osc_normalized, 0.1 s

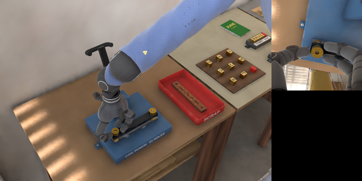R 596 256 883, 0 0 -100, 20 -98 0, 28, tips 0 -26 158, 15 25 160, -15 24 160. Camera -11 579 1779, 58 -40 -71, -57 -82 -1

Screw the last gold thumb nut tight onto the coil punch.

[0.000, 0.000, 0.000, 0.007, 0.003, 0.312, 0.62, 0.000, 0.000, 0.000, 0.000, 0.000, 0.000, 0.000, 0.000, 0.000]
